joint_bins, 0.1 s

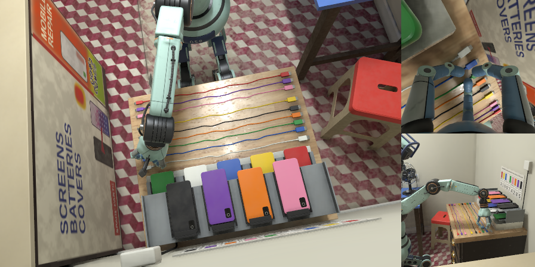R joints 17 33 57 -14 71 135, 603 -243 18, 3 -31 -95, -84 -52 15, 16, tips 0 -16 133, 14 8 133, -14 8 133. Torso joints 60. Base. Camera 867 -41 1054, -28 -2 -96, 17 98 -7

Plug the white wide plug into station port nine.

128 129 128 128 128 130 29 128 128 128 128 128 128 128 128 128 128 128 128 128
